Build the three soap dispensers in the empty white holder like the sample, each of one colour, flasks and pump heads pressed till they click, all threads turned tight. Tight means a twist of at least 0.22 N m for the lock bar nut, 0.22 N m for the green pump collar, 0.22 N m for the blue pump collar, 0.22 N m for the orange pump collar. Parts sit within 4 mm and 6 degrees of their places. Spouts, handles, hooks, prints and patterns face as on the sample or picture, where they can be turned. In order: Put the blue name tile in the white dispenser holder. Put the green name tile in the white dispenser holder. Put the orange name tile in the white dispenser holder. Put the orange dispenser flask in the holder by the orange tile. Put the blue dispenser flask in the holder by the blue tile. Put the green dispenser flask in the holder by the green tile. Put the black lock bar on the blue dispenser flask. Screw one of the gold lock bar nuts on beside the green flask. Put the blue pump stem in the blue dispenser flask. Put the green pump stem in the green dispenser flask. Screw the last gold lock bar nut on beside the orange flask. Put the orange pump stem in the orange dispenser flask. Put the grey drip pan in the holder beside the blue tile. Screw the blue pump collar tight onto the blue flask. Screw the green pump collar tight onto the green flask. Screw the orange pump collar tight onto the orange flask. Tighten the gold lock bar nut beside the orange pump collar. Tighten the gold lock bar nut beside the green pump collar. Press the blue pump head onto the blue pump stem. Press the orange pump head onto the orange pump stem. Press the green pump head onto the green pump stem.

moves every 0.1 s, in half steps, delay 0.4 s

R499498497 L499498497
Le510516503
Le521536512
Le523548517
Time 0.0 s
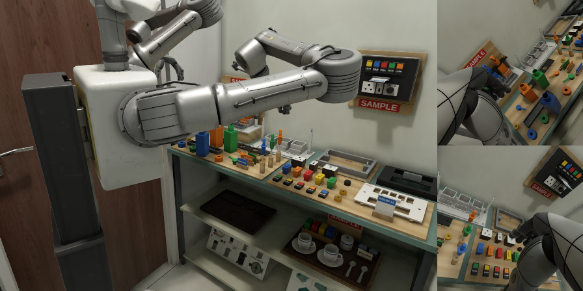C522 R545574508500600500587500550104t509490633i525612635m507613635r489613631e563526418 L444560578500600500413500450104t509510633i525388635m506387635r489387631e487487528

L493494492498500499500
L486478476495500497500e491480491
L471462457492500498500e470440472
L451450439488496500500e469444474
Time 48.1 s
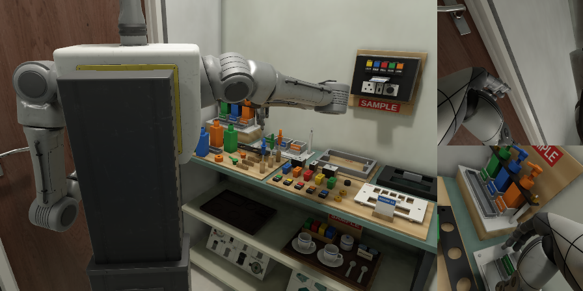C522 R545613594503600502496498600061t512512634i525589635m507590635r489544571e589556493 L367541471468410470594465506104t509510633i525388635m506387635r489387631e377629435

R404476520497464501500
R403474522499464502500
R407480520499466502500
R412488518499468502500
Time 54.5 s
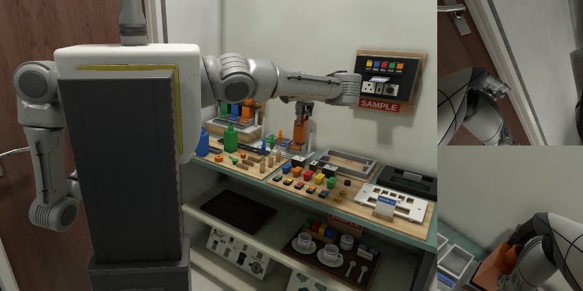C522 R599610591500600501563500578042t514522634i526580635m507580635r489546560e596548482 L367541471468410470594465506104t509510633i525388635m506387635r489387631e377629435

R496496498t502531491
R496494498t502531491
Rt502531491
Rt502531491
Rt502531491
Rt502531491
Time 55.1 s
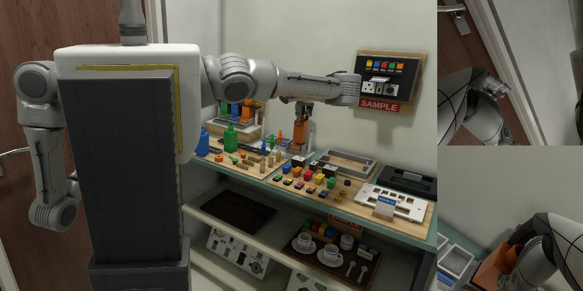C522 R599610591500600501563499578042t514522634i526580635m507580635r489546560e596548482 L367541471468410470594465506104t509510633i525388635m506387635r489387631e377629435

Rt502531491
R499500497501502503500t501531491
R499506497t501531491
R499514497t501531491
R499518497t501531491
R499520497t501531491
R497514496t501531491e498504504
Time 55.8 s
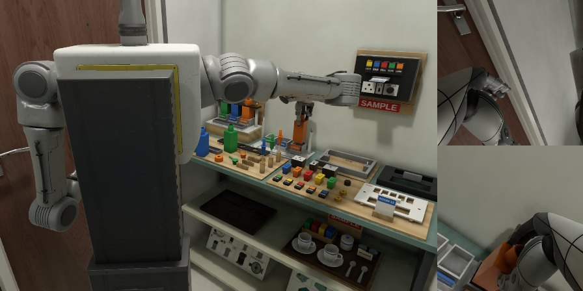C522 R599610591499600501563500578042t514522634i526580635m507580635r489546560e596548482 L367541471468410470594465506104t509510633i525388635m506387635r489387631e377629435

Rt501531491
Rt501531491
R498496499t501531491
Rt501531491
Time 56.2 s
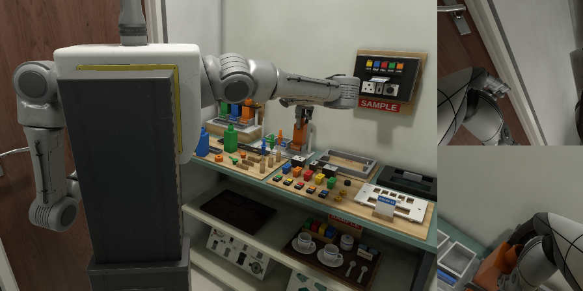C522 R599615591499600501563500577042t514522634i526580635m507580635r489546560e596550482 L367541471468410470594465506104t509510633i525388635m506387635r489387631e377629435

R499504497t504545482i498476493m499477492
R497516496t506553475i497471491m499472489
R497528496t506555473i497469490m498471488
R498532499t506555473m498470488
R499530497t506555473
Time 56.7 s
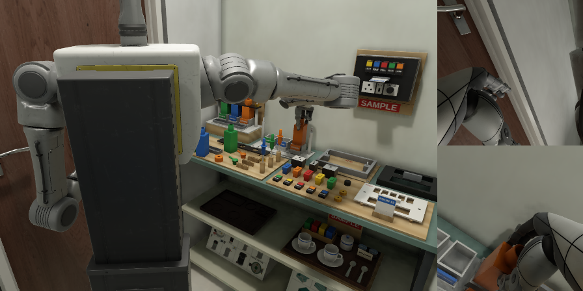C522 R599615591499600501563500577042t514522634i526580635m507580635r489546560e596550482 L367541471468410470594465506104t509510633i525388635m506387635r489387631e377629435

R497526496t506555473
R497520496t507555473
R497528496t507555473
R498536499t507555473
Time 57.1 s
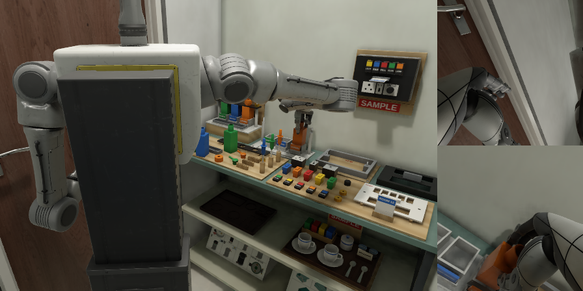C522 R599621591499600501563500577041t514523634i526580635m507580635r489546560e595553483 L367541471468410470594465506104t509510633i525388635m506387635r489387631e377629435

R498542499t508555473
R496540498t508555473
R496528498t508556472
R498518499t508555473
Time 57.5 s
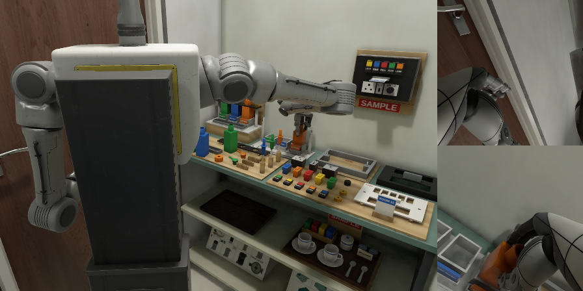C522 R599623591499600502563499577041t514523634i527579635m508580635r489546560e594556483 L367541470468410469593465506104t509510633i525388635m506387635r489387631e377629435

R498508499t508555473
R496502498499500502500t508556473
Rt508556473
Rt508556472
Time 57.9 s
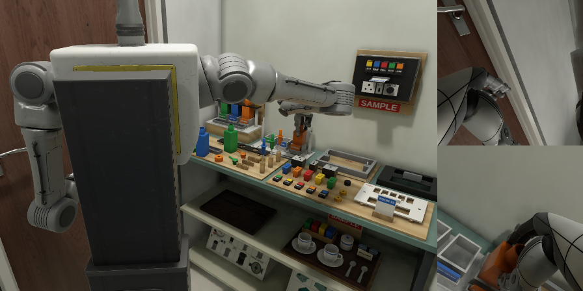C522 R599623591499600502563499577041t514523634i527579635m508580635r489546560e594556483 L367541470468410469593465506104t509510633i525388635m506387635r489387631e377629435

Rt508556472
Rt508556472
Rt503531491i498484497m499484496
Rt500499500i500499500m500499500
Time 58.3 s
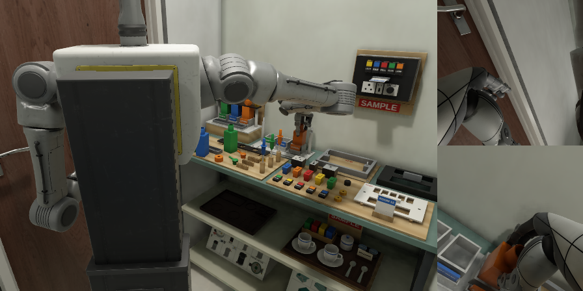C522 R599623591498600501563500577041t514522634i527579635m508580635r489546560e594555483 L367541471468410470594465506104t509510633i525388635m506387635r489387631e377629435

Ri500501500m500501500
hold
Rt500501500i500501500
R497498496t500500499m500501500
Rt499497500i500504500m500504500
Rt499492500i499509500m499509500r500498505
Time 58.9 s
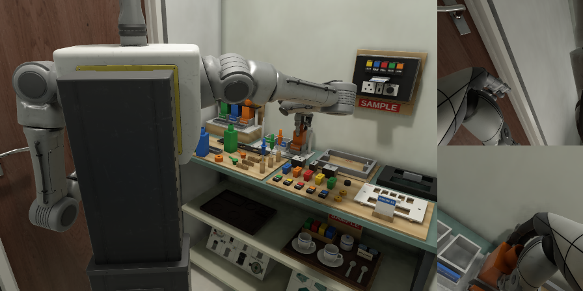C522 R599623591499600501563500577045t514520634i527580635m508581635r489546560e594555483 L367541471468410470594465506104t509510633i525388635m506387635r489387631e377629435

Rt499491500i499512500m499511500r500499506
Rt499495500i499507500m499506500r500499506
Rt500499500i499501500m500501500r500499506
Rt500501500i499497500m500498500
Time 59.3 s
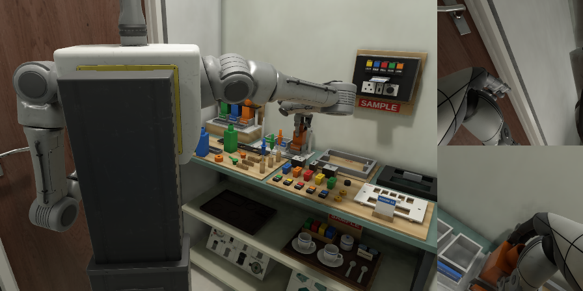C522 R599624591498600501563500577050t513518634i527584635m508584635r489546560e594556483 L367540471468410470594465506104t509510633i525388635m506387635r489387631e377629435

Ri500497500m500497500r500499504
Rt500501500i500497500
Rm500498500
Ri500499500
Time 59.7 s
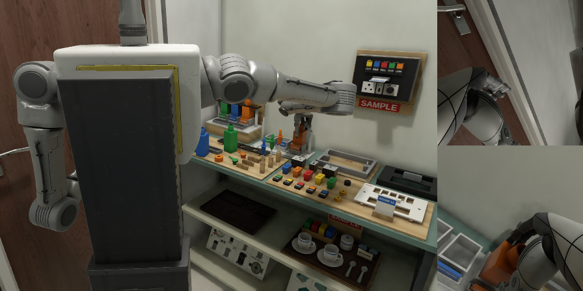C522 R599624591498600501563500577065t512511634i526592635m507592635r489545567e594556483 L367540471468410470594465506104t509510633i525388635m506387635r489387631e377629435

R499494497
hold
R498486499
R496470498
R495452497500496500500t500499500i500501500m500501500
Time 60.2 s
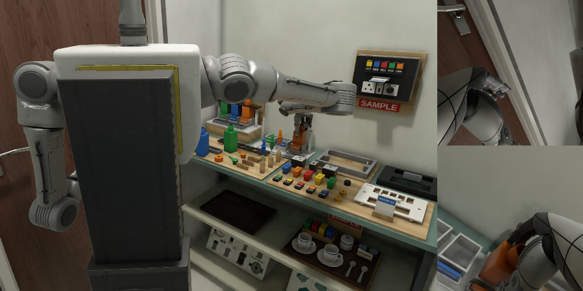C522 R599624591498600501563500577060t512513634i526589635m507589635r489544571e594556483 L367541471468410470594465506104t509510633i525388635m506387635r489387631e377629435

R492442498500488500500
R480436496500478500500e512452491
R455434494500470500500
R435440494500466500500
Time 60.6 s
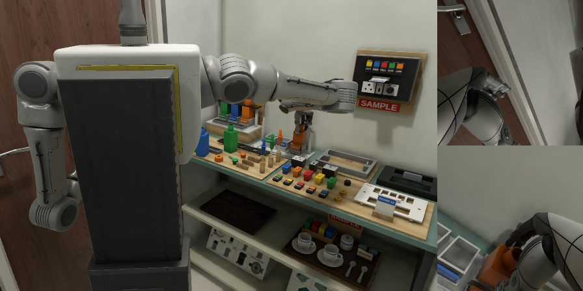C522 R599620591498600501563500578060t512513634i526589635m507589635r489544571e595554482 L367541471468410470594465506104t509510633i525388635m506387635r489387631e377629435

R420454492500462500500
R412470490500462500500
R407482490500462500500
R405488491500462500500
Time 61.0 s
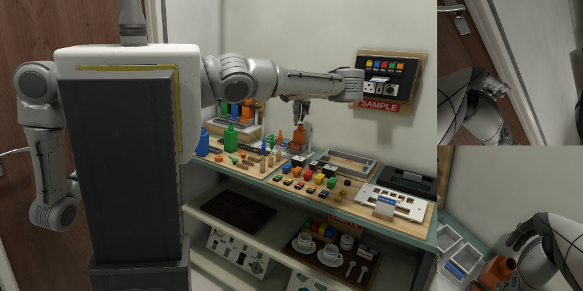C522 R592607590499600501548500588061t512512634i526589635m507590635r489544571e597544480 L367541471468410470594465506104t509510633i525388635m506387635r489387631e377629435

R405494491499462502500
R406498489499462502500
R406498489500462500500
R405498491500464500500e491506525
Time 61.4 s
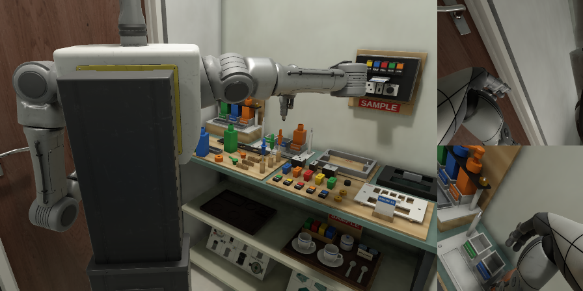C522 R574601588500600501522499598061t512512634i526589635m507590635r489544571e598540479 L367541471468410470594465506104t509510633i525388635m506387635r489387631e377629435

R405498491501464503500
R405498491501462503500
R406498489500462500500
R407498490500462500500
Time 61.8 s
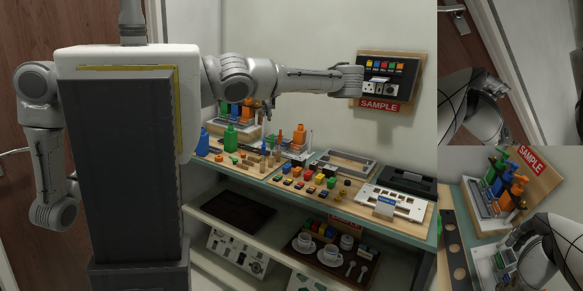C522 R551601586500600500490500600061t512512634i526589635m507590635r489544571e597542483 L367541471468410470594465506104t509510633i525388635m506387635r489387631e377629435

R406498492500462500500
R406498492500464500500
R406498489500464500500
R406498489499462502500
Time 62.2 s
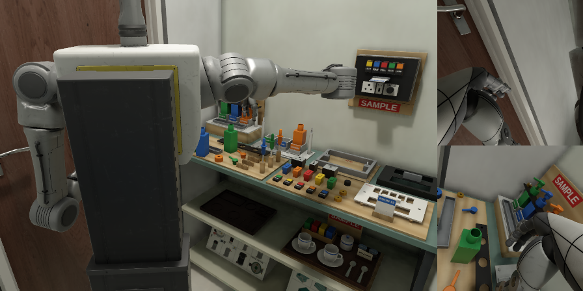C522 R533601584500600501466499594061t512512634i526589635m507590635r489544571e595544487 L367541471468410470594465506104t509510633i525388635m506387635r489387631e377629435

R406498489499462502500
R406498492500464500500
R407498490500464500500
R409500491500464500500
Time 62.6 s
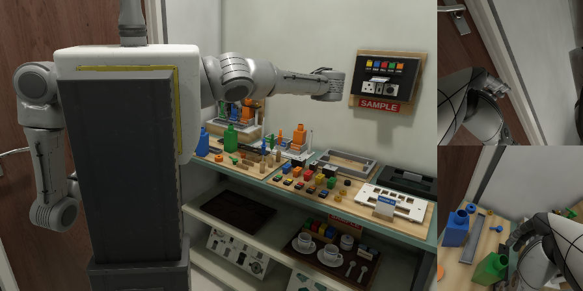C522 R513601582500600500441500581061t512512634i526589635m507590635r489544571e590548496 L367541471468410470593465506104t509510633i525388635m506387635r489387631e377629435

R409508491500464500500
R425518491500468500500
R454526493500476500500
R477522496501486503500
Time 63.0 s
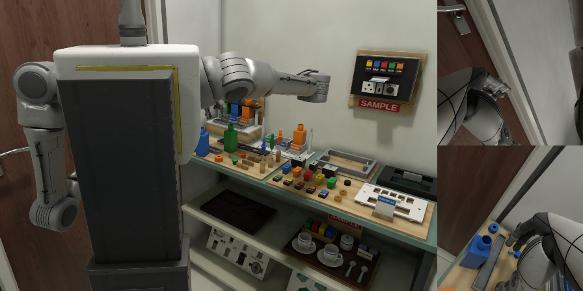C522 R493601581500600500421500561061t512512634i526589635m507590635r489544571e582551507 L367541471468410470593465506104t509510633i525388635m506387635r489387631e377629435

R492510498501494503500
hold
hold
hold
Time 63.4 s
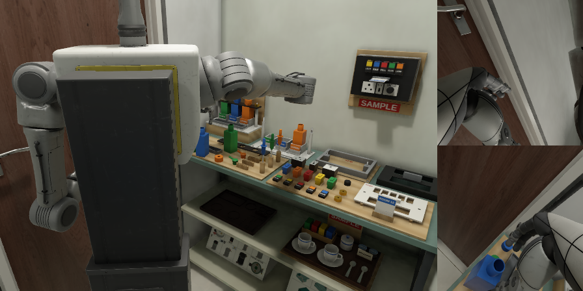C522 R479606579500600500410500543061t512512634i526589635m507590635r489544571e572556516 L367541471468410470593465506104t509510633i525388635m506387635r489387631e377629435

hold
R499498497
R500498496
hold
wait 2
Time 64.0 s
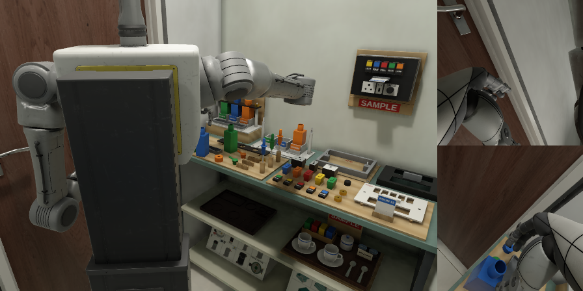C522 R479607579499600500409499542061t512512634i526589635m507590635r489544571e572556516 L367541471468410470594465506104t509510633i525388635m506387635r489387631e377629435

R499510497
R499524497499498497500e494504503
R499534497
R500536500
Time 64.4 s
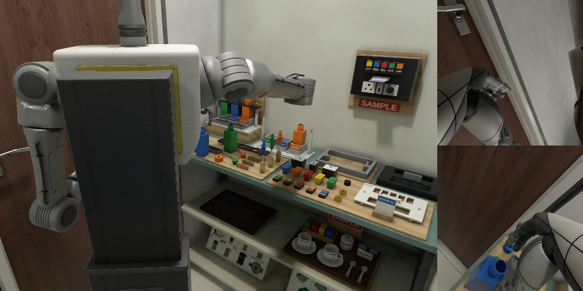C522 R480607579499600500409499542061t512512634i526589635m507590635r489544571e572556516 L367541471468410470594465506104t509510633i525388635m506387635r489387631e377629435

R499542497
R499544497t500502500i500498500m500498500
R499540497t501505500i500495500m500495500
R498530499m500495500
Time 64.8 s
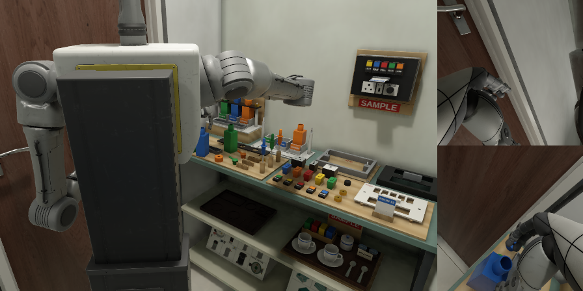C522 R480613579501600499409501541061t512512634i526589635m507590635r489544571e571558516 L367541471468410470594465506104t509510633i525388635m506387635r489387631e377629434

R499516497t501505500i500495500m500495500
R499504497t501504500i500495500m500495500
Rt501504500i500495500m500495500
Rt501503500i500495500m500495500
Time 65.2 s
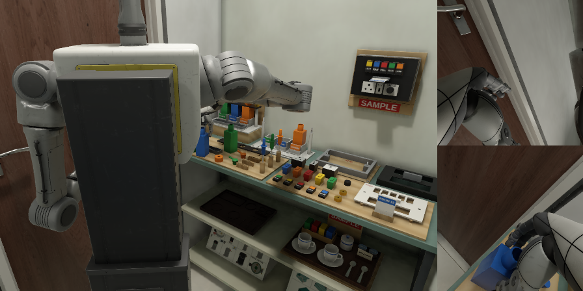C522 R480622579501600499409501541054t513516634i526585635m507586635r489544571e570563515 L367541471468410470594465506104t509510633i525388635m506387635r489387631e377629434

Rt500499500i500495500m500495500
Rt501510499i499495499m500495499r500500499
R498494499t502523496i499491498m500491497r500500497
R498476499500506500500t503534491i498487497m499487495
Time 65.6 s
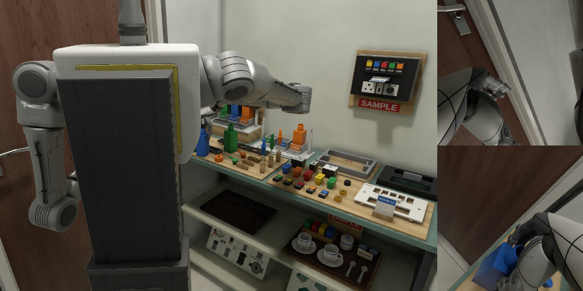C522 R480623579501600500409501541046t513519634i526581636m507581636r489544571e570564515 L367541471468410470594465506104t509510633i525388635m506387635r489387631e377629434

R501452498502512501500t503532492r500500497
R505428498502522501500t503532491i498483496m499484495r500500497
R512414500500530500500t503532491i499483496r500500497
R521408503500534500500t503532491r500500497
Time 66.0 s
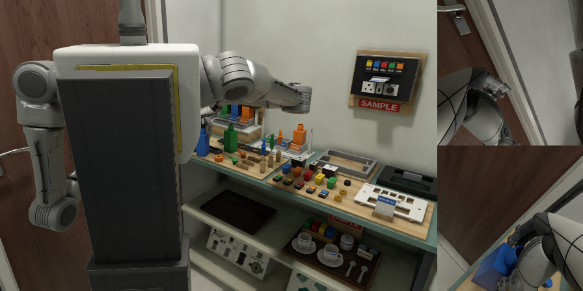C522 R480621579501600499410501543042t514520634i525579635m507579635r489544569e570563515 L367541471468410470594465506104t509510633i525388635m506387635r489387631e377629434

R534406505500538500500t503532491r500501497
R550414509500538500500t503532491r500501497
R566424513498538499500t502532491r500501497
R578440516498538499500t502532491r500501497
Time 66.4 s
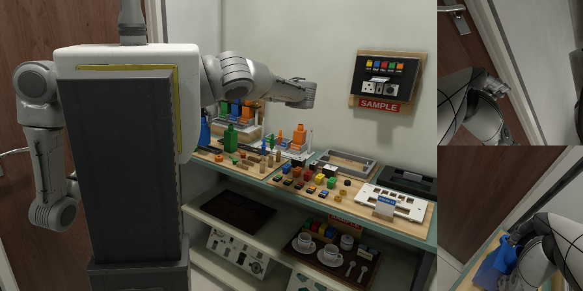C522 R482607579500600500418500558042t514521634i525579635m507579635r489544566e573559514 L367541471468410470594465506104t509510633i525388635m506387635r489387631e377629434

R587454516500538500500t502532491
R593470517501538498500t502532491r500501499
R595482518501538498500t502532491r500501499
R597494519500538500500t502532491e526478464
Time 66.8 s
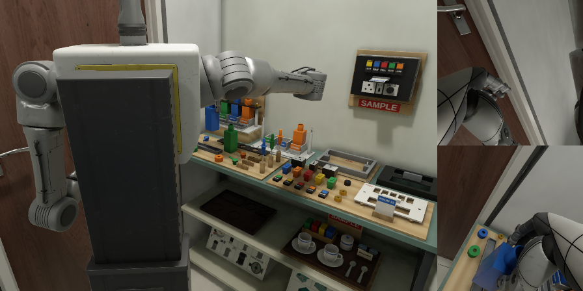C522 R494589582500600500438500579042t514521634i526579635m507579635r489545562e579550510 L367541471468410470594465506104t509510633i525388635m506387635r489387631e377629434

R599500520500538500500t502532491
R597506519501538498500t502532491
R597512519499538497500t502532491
R595514518499538497500t502532491
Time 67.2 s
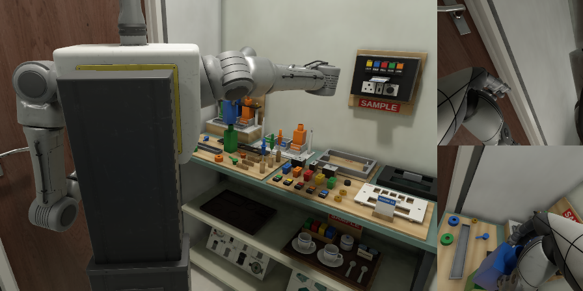C522 R517584588499600500467500594042t514521634i526579635m507579635r489546560e588542500 L367541471468410470594465506104t509510633i525388635m506387635r489387631e377629435

R595514518501538498500t502532491
R595512518501538498500t502532491
R597514519501538498500t502532491
R595518518501538498500t502532491
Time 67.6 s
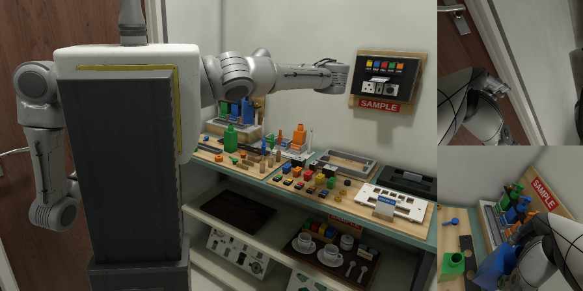C522 R536586592499600499491501600042t514521634i526579635m507579635r489546560e591541495 L367540471468410470594465506104t509510633i525388635m506387635r489387631e377629435

R593524517501538498500t502532491e498506504
R591530518501538498500t502532491
R586538518501538498500t502532491
R575554514501538498500t502532491
